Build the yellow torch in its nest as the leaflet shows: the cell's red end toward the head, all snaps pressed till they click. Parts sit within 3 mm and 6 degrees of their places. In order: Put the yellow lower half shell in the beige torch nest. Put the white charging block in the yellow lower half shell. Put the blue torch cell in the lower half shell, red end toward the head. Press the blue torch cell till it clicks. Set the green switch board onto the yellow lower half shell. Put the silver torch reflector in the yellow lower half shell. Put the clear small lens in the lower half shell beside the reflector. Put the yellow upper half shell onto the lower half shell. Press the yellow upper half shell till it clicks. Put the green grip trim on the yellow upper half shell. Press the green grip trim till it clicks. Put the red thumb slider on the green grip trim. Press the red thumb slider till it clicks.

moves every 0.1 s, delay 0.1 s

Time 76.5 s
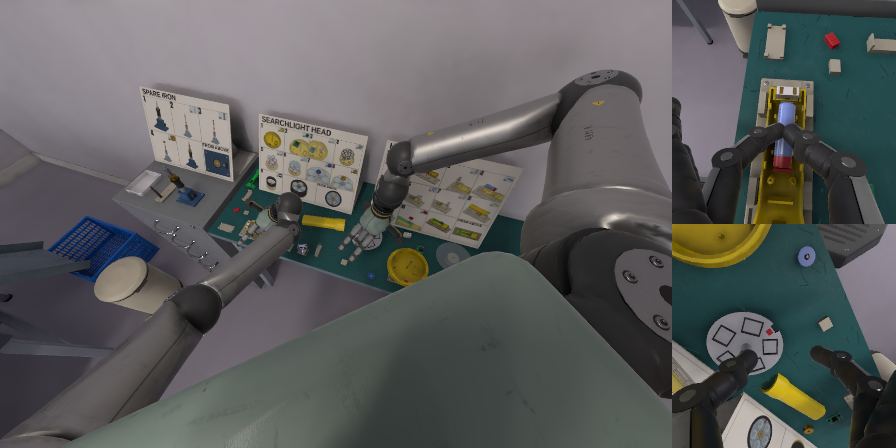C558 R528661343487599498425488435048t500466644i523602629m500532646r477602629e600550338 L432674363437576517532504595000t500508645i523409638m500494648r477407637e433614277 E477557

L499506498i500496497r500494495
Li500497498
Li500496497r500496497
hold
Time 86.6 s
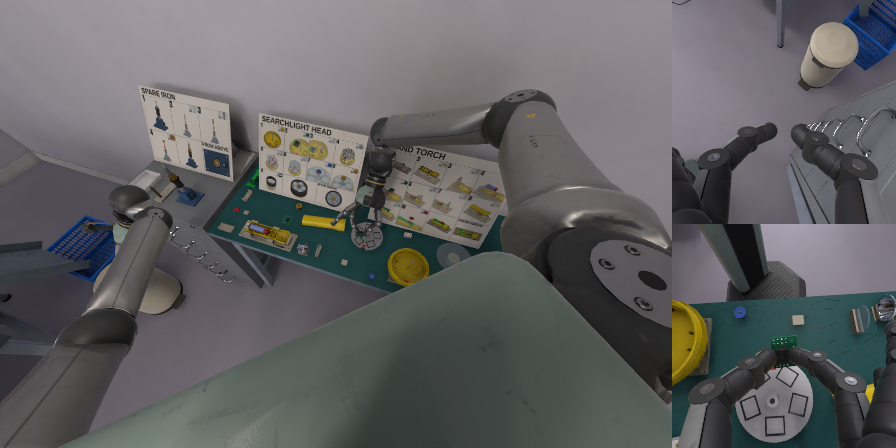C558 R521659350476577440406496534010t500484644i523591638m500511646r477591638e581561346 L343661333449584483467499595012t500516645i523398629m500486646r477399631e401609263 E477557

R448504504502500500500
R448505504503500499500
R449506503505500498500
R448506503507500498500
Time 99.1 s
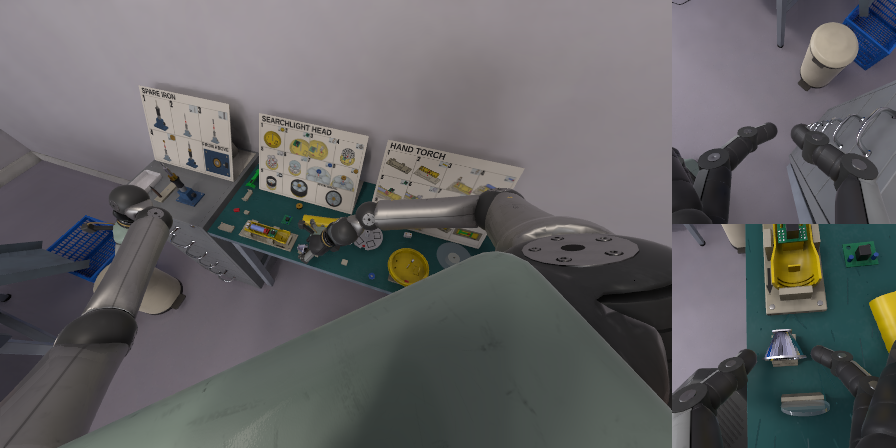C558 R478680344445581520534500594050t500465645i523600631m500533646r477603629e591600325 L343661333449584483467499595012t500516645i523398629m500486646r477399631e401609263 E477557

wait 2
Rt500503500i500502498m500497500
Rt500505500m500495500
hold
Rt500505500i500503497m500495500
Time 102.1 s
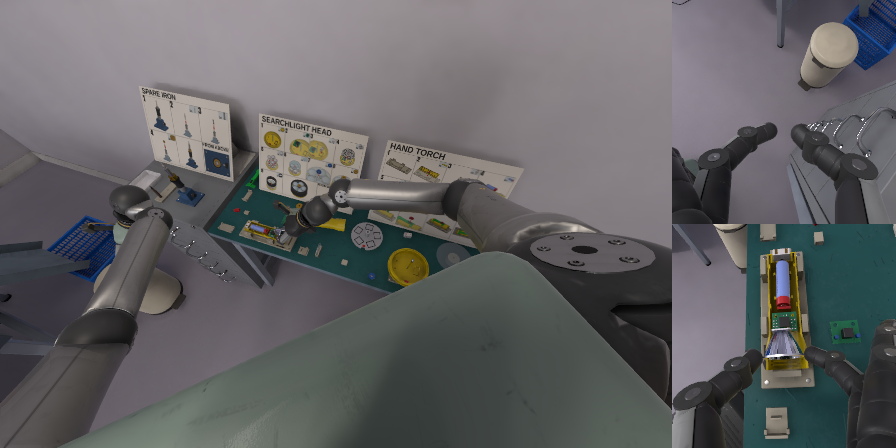C558 R458669355441578520533501595038t500471645i523588641m500526646r477592638e575600332 L343661333449584483467499595012t500516645i523398629m500486646r477399631e401609263 E477557

R502503500499501500500
R503508500499502501500
R503509499499502501500
R502509499
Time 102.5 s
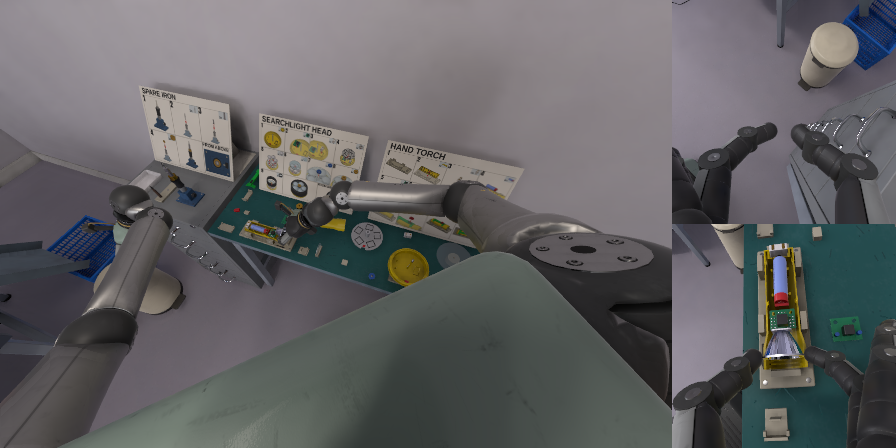C558 R459672355441578520534502594038t500471645i523588641m500526646r477592638e575601332 L343661333449584483467499595012t500516645i523398629m500486646r477399631e401609263 E477557

R501508499
R501507499
hold
R500500499
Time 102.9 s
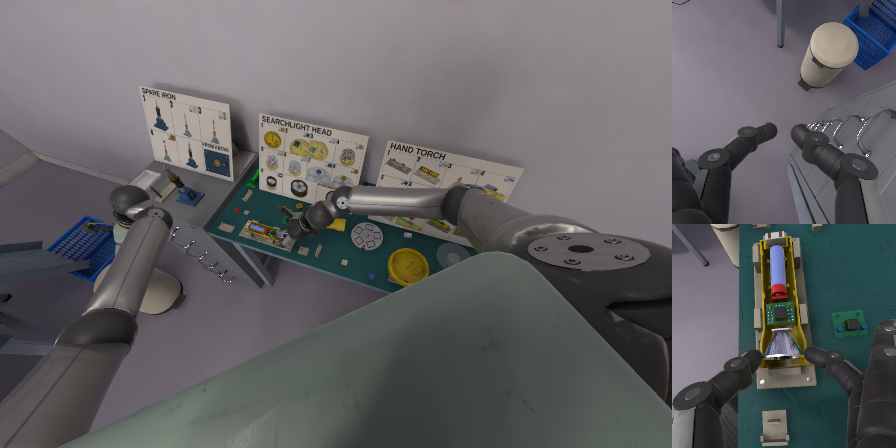C558 R459675355441578520535502594038t500471645i523588641m500526646r477592638e576602330 L343661333449584483467499595012t500516645i523398629m500486646r477399631e401609263 E477557

hold
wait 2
R501501499499500500500
R500502499
R500503499
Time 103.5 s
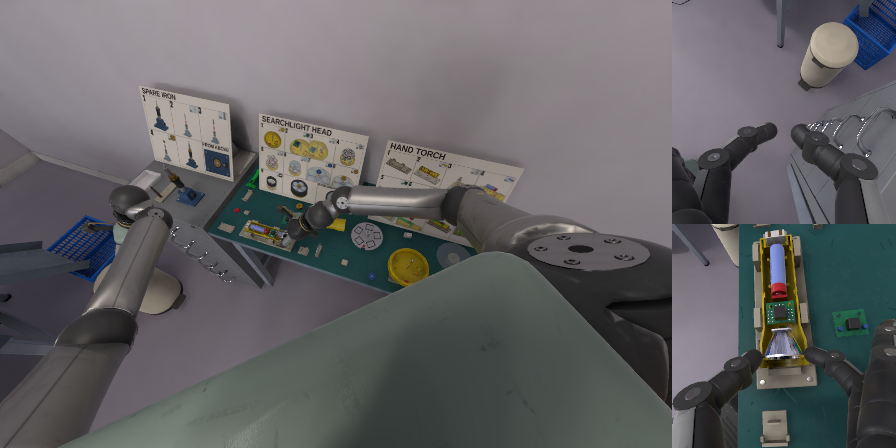C558 R459676355441579519535503594038t500471645i523588641m500526646r477592638e575603330 L343661333449584483467499595012t500516645i523398629m500486646r477399631e401609263 E477557

R500503499
R501504499
R501504499
R500503499
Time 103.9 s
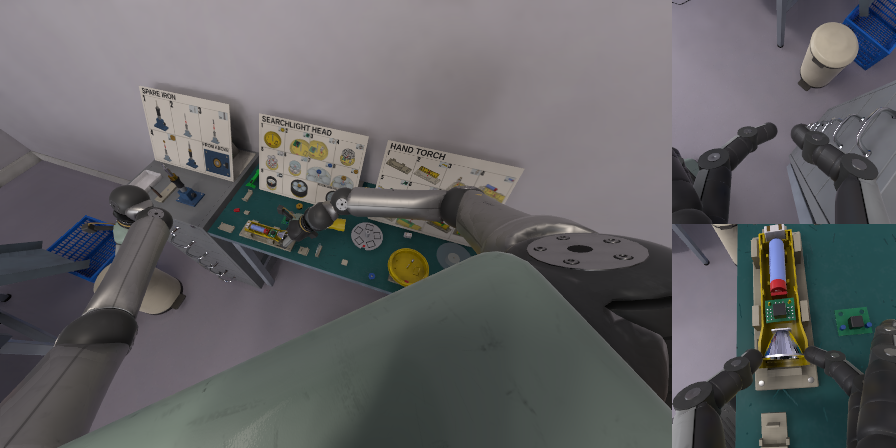C558 R459678355441579519535503594038t500471645i523588641m500526646r477592638e575603330 L343661333449584483467499595012t500516645i523398629m500486646r477399631e401609263 E477557

R500503499
hold
R500499499
R501499499
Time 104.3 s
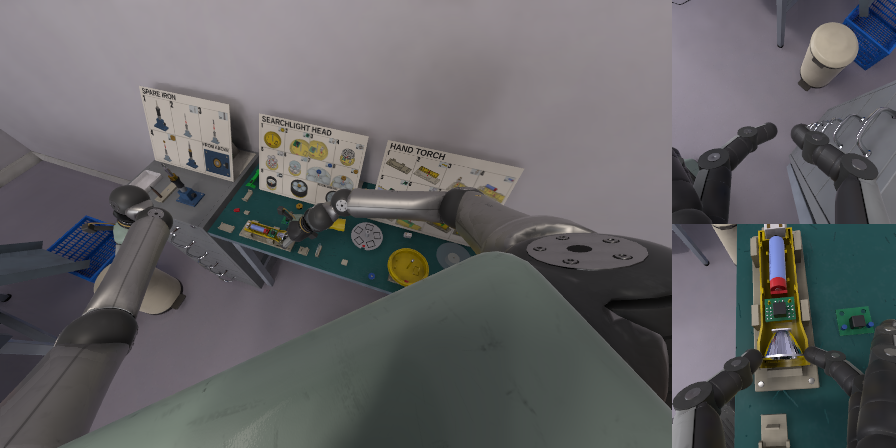C558 R459678356441578519535503594038t500471645i523588641m500526646r477592638e575604330 L343661333449584483467499595012t500516645i523398629m500486646r477399631e401609264 E477557

hold
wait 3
Ri500504497m500495499
Rt500502500i500502499m500498500
Rt500499500i500501500m500501500
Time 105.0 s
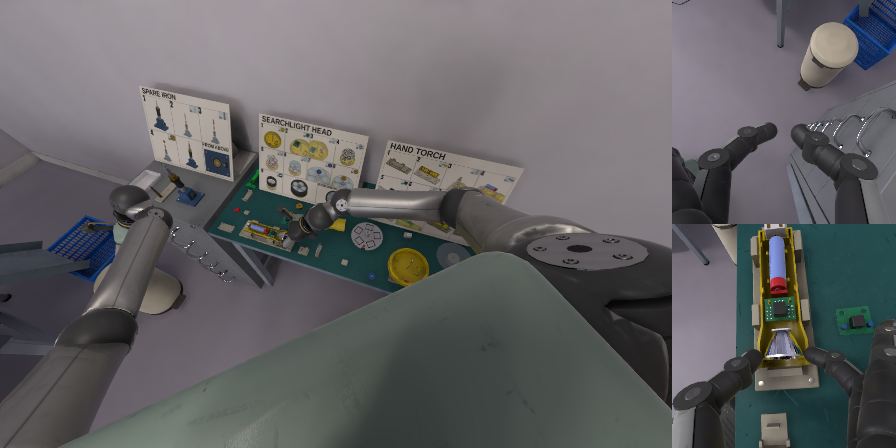C558 R459678355441579519535503594038t500471645i523588641m500526646r477592638e575604330 L343661333449584483467499595012t500516645i523398629m500486646r477399631e401609263 E477557

hold
Rt500499500m500501500
Rt500499500m500501500
Rt500497500i500501499m500503500
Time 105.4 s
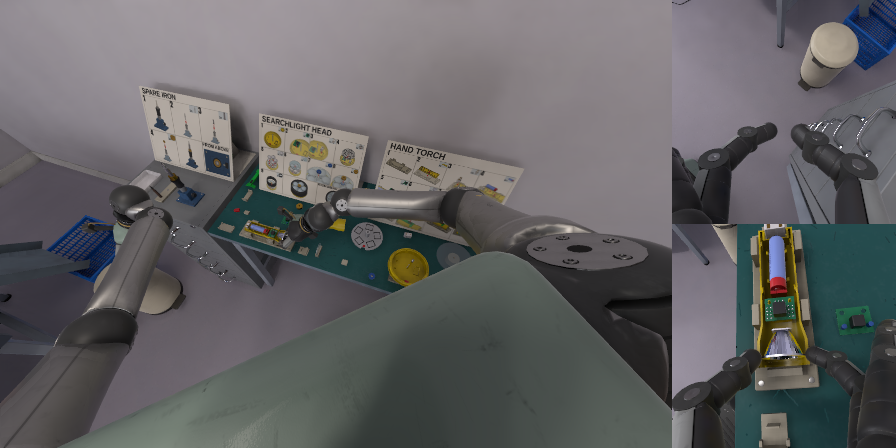C558 R459678355441579519535503594041t500469645i523587641m500528646r477592638e575604330 L343661333449584483467499595012t500516645i523398629m500486646r477399631e401609263 E477557

Rt500496500m500504500
Rt500496500
Rt500498500m500501500
R500498499i500510493m500501500r500504497
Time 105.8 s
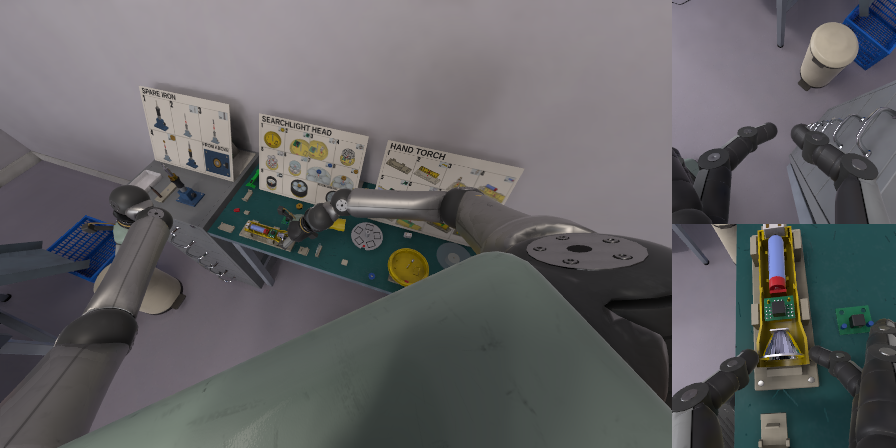C558 R459678355441579519535503594048t500466645i523584643m500531646r477592638e575604330 L343661333449584483467499595012t500516645i523398629m500486646r477399631e401609263 E477557

R500495499i500509494r500506496
R501492499i500514490r500508493
R501488499i500510493r500505495
R501485499r500506495
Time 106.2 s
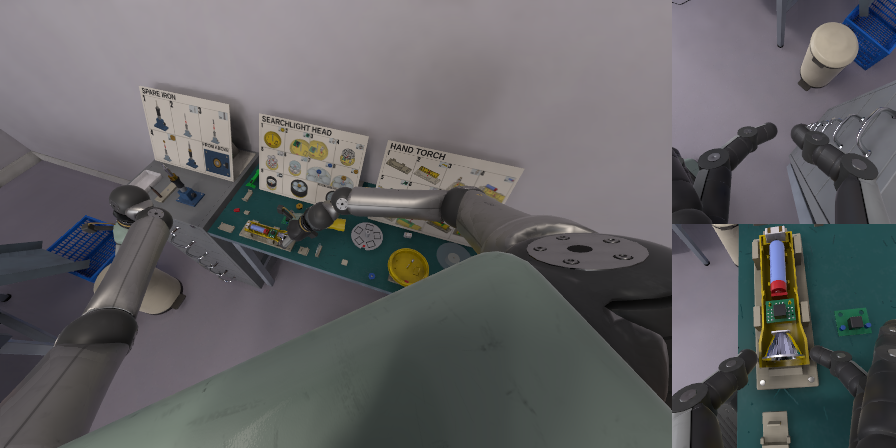C558 R459676355441579519535503594049t500466645i523592638m500532646r477597634e575603330 L343661333449584483467499595012t500516645i523398629m500486646r477399631e401609263 E477557

R500489500i500508493
Ri500507494r500503498
R501499499i500504497
Ri500504496
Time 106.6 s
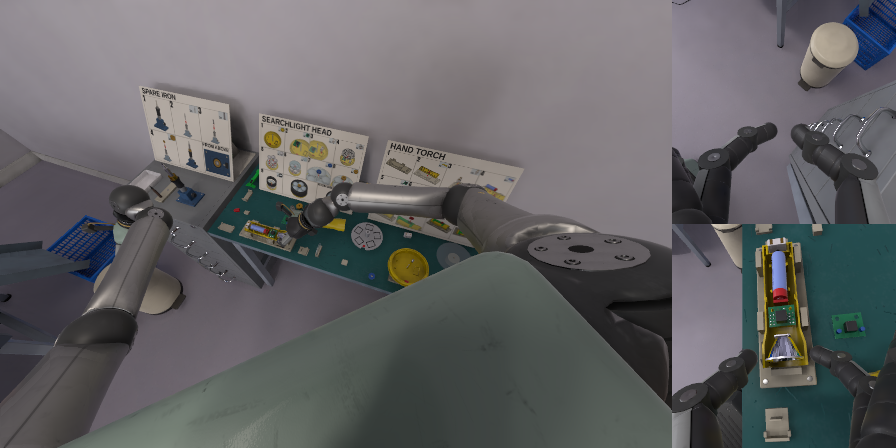C558 R459673355441579519535503594049t500466645i523599632m500532646r477603629e576602331 L343661333449584483467499595012t500516645i523398629m500486646r477399631e401609263 E477557

R502498499t500499500m500502501
R510494496i500502498
R522489492501499501500
R535488488502499502500
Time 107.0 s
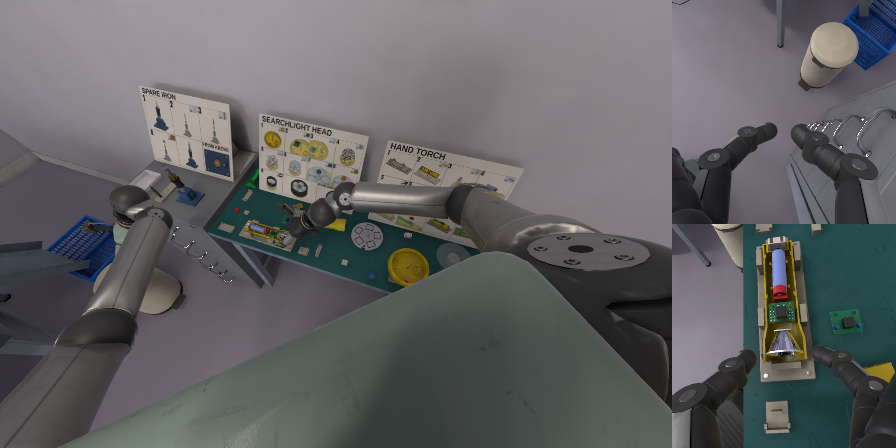C558 R462671354441579519535503594051t500465645i523602629m500534647r477602629e578602330 L343661333449584483467499595012t500516645i523398629m500486646r477399631e401609263 E477557

R544491485502499502500e544486489
R546496484502499502500e545484486
R544500484501498502500e542484484
R536505486e533488484
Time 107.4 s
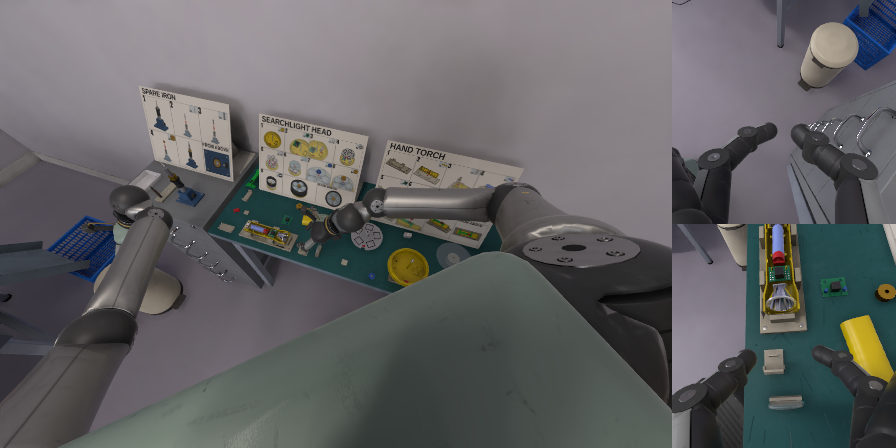C558 R480668348439576521533501594051t500465645i523603629m500534647r477602629e595596326 L343661333449584483467499594012t500516645i523398629m500486646r477399631e400609263 E477557

R527508490501499501500e522492487
R514506494
hold
hold
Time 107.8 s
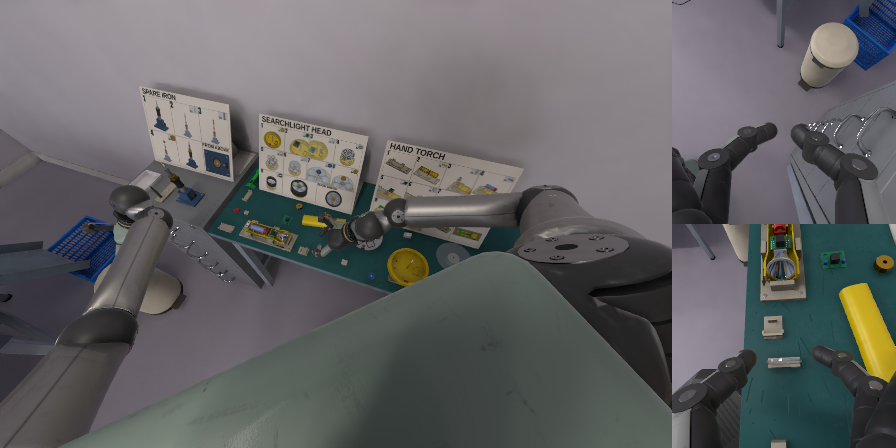C558 R489671345438575520532501595051t500465645i523603629m500534647r477602629e606592320 L343661333449584483467499594012t500516645i523398629m500486646r477399631e401609264 E477557

hold
R500508498502502500500
R500516497504503499500
R500517497503502499500
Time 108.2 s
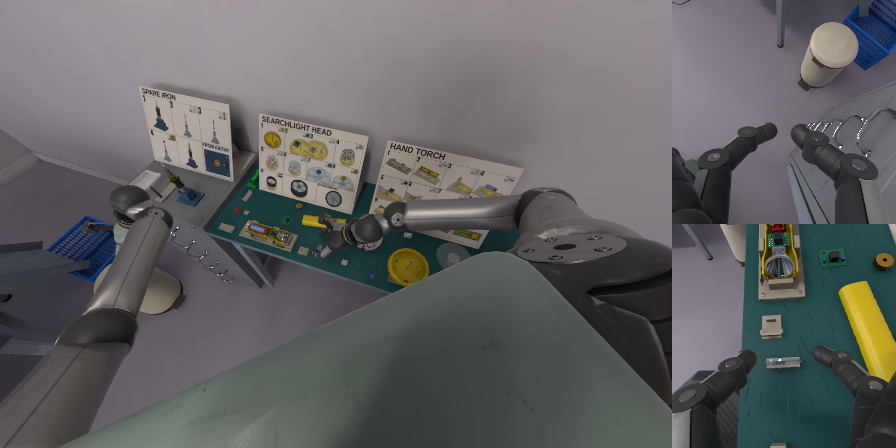C558 R490673344438575523533499594051t500465645i523603629m500534647r477602629e606593319 L343661333449584483467499595012t500516645i523398629m500486646r477399631e401609264 E477557

R499514498
R499512499
R500509499
R500504499
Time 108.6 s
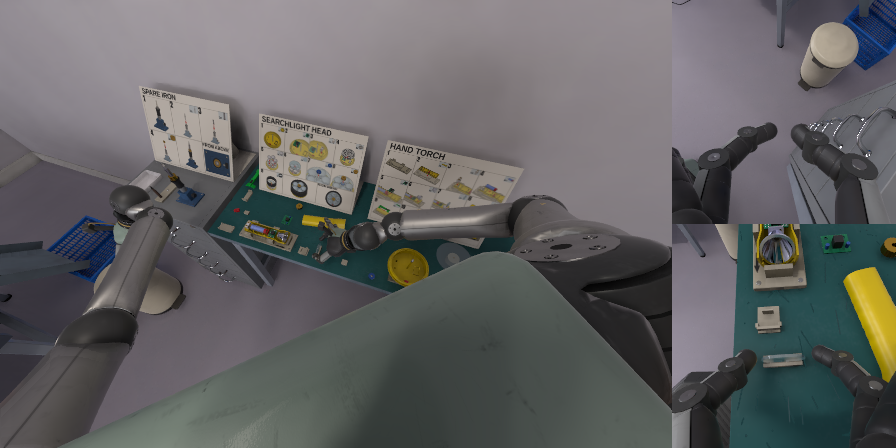C558 R489679344439575525534497594051t500465645i523603629m500534647r477602629e605597318 L343661333449584483467499595012t500516645i523398629m500486646r477399631e401609264 E477557

hold
hold
R501499498501501500500
hold
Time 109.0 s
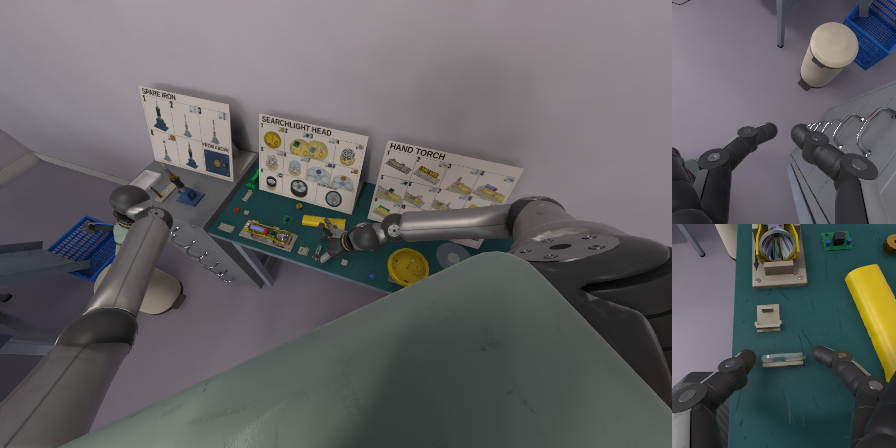C558 R489680344439575525534497594051t500465645i523603629m500534647r477602629e604597318 L343661333449584483467499595012t500516645i523398629m500486646r477399631e401609264 E477557

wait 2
Rt500503500m500496500
Rt500505500m500494500
hold
Rt500505500m500494500
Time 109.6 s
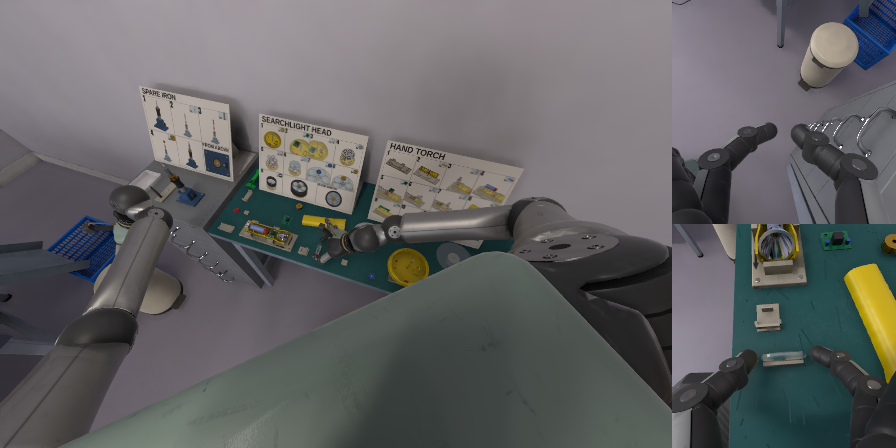C558 R490680344439575526535496594047t500467645i523603629m500531647r477602629e605598317 L343661333449584483467499594012t500516645i523398629m500486646r477399631e401609264 E477557

Rt500502500m500499499
Rt500504499i500498502m500493498r500499501
Rt500504499i500494505m500493498r500496503
Rt500503499i500494505m500495499r500495504
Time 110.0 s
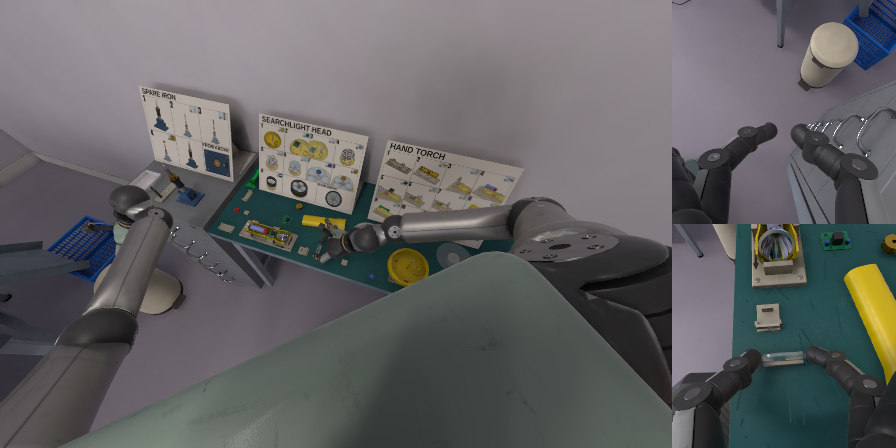C558 R490680344439575526535496594040t500470645i523602629m500527646r477602630e605598317 L343661333449584483467499595012t500516645i523398629m500486646r477399631e401609264 E477557

R500498499i500494505r500496503
R500494499i500494504r500494504
R500490499r500494504
R499488499i500496502r500495504
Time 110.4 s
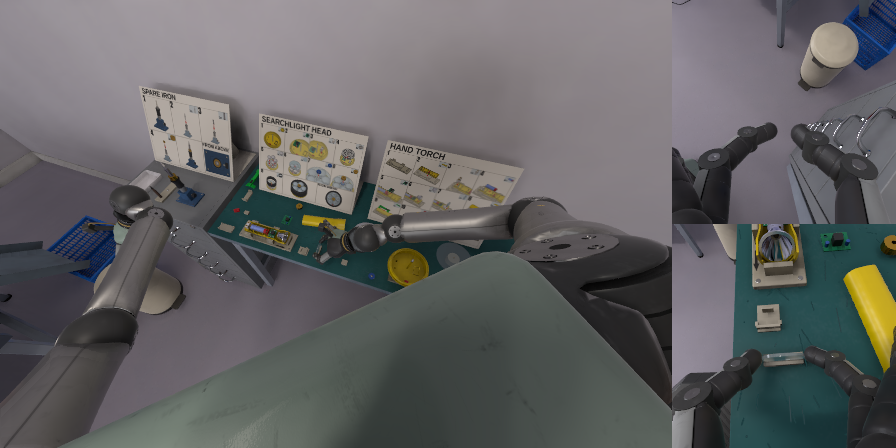C558 R490679344439575526535496594039t500470645i523595635m500526646r477596634e605597317 L343661333449584483467499595012t500516645i523398629m500486646r477399631e401609264 E477557

R497488500
R493489502
R492492502
hold
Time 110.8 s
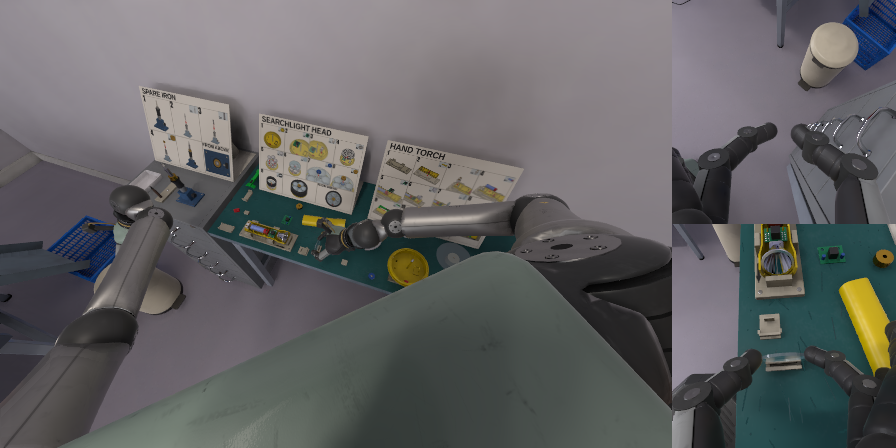C558 R488674345439575526535496594039t500470645i523591637m500526646r477592638e605596318 L343661333449584483467499595012t500516645i523398629m500486646r477399631e401609264 E477557

Ri500499501m500495499
R500499499
hold
R495496501t500504499i500499501
R487490504i500498501r500499500e488499511
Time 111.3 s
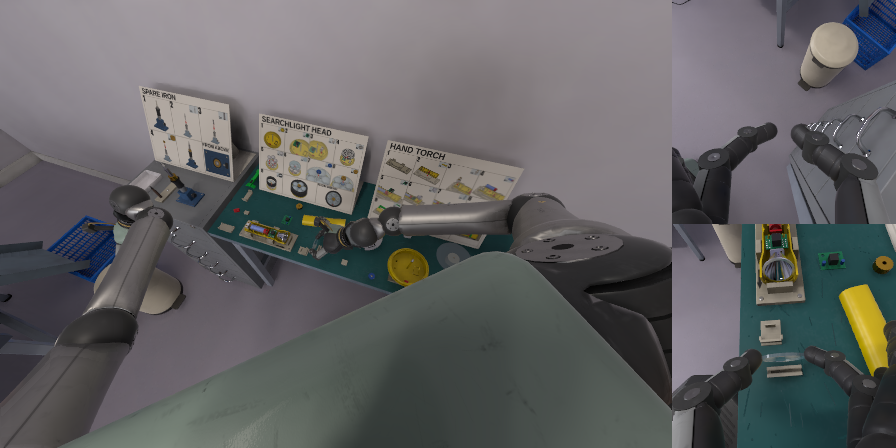C558 R487674345439575526535496594038t500470645i523590638m500526646r477591638e604596319 L343661333449584483467499595012t500516645i523398629m500486646r477399631e401609264 E477557

R476487509500499499500m500494499e478503516
R465488512i500498501r500498501e468509517
R460492513i500499501r500497502e462511516
R459495514500499500500
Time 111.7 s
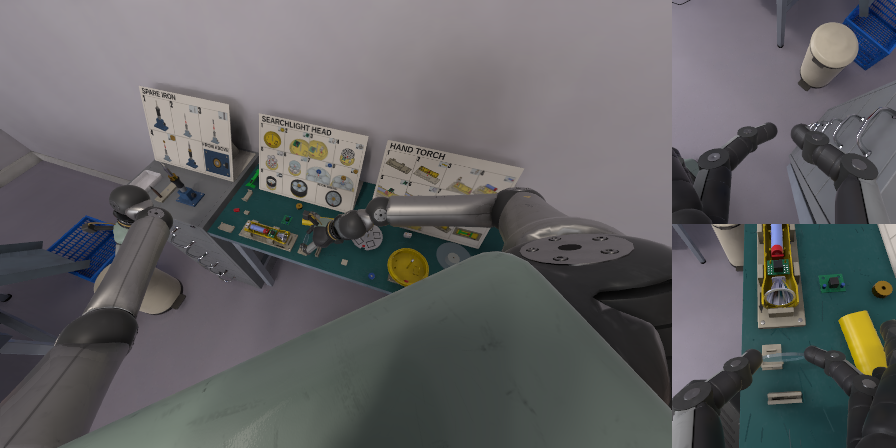C558 R477669349439576525534496594038t500471644i523588639m500526646r477590639e595598324 L343661333449584483467499595012t500516645i523398629m500486646r477399631e401609264 E477557

R465500512i500499501
R473505509t500505499i500498501m500493498r500498501
R483505505i500498501r500498501
R494502502i500498501r500498501
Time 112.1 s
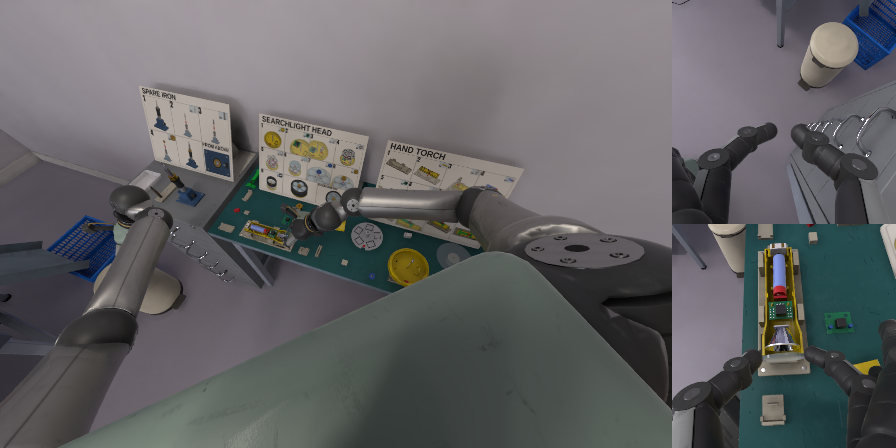C558 R462670354439576524533496594038t500471644i523587640m500526646r477587640e581602329 L343661333449584483467499595012t500516645i523398629m500486646r477399631e401609263 E477557

R500500500m500493499
hold
hold
R501505498501501500500
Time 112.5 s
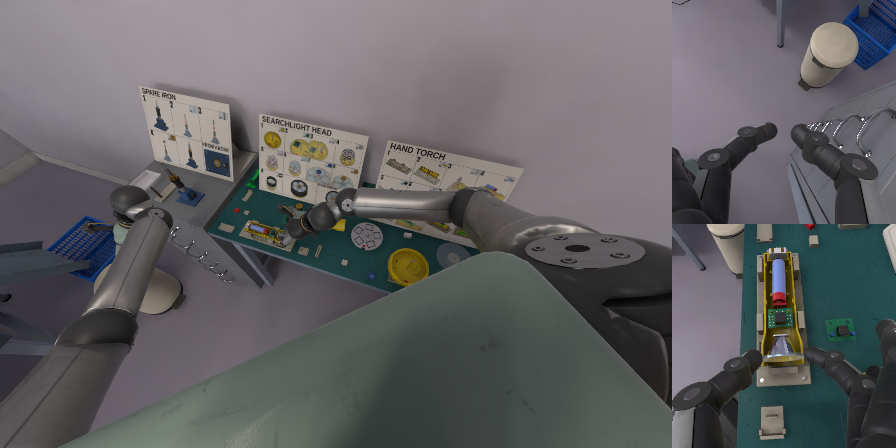C558 R460671355439576524533496594038t500471644i523586641m500526647r477586641e579603329 L343661333449584483467499595012t500516645i523398629m500486646r477399631e401609263 E477557

R501510498501502500500
R501511498
R500507499500501501500
R500504499
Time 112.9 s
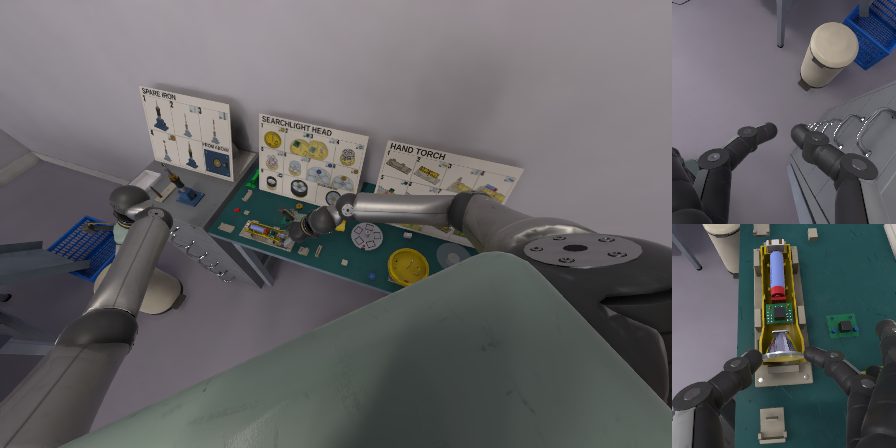C558 R460674355440575526535496594038t500471644i523585641m500526647r477585641e579605327 L343661333449584483467499595012t500516645i523398629m500486646r477399631e401609263 E477557

hold
hold
hold
R500500499
R500501499
